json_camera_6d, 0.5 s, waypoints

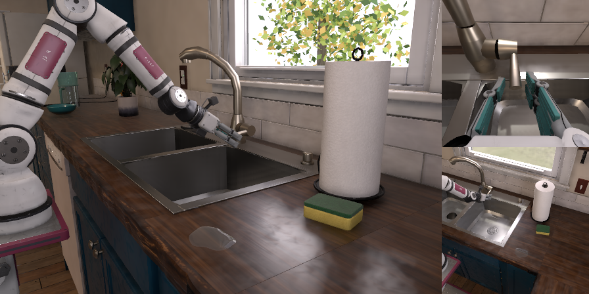R 33 -29 1167, 71 44 55, 52 19 -83, 39. Camera 1228, -2 -97 -24
{"arm": {"position": [0.033, -0.029, 1.167], "rotation": [0.468, -0.879, 0.095, 0.524, 0.189, -0.830], "gripper": 0.039}}

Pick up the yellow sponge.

{"arm": {"position": [-0.022, -0.053, 1.115], "rotation": [0.584, -0.811, 0.029, 0.374, 0.237, -0.897], "gripper": 0.052}}
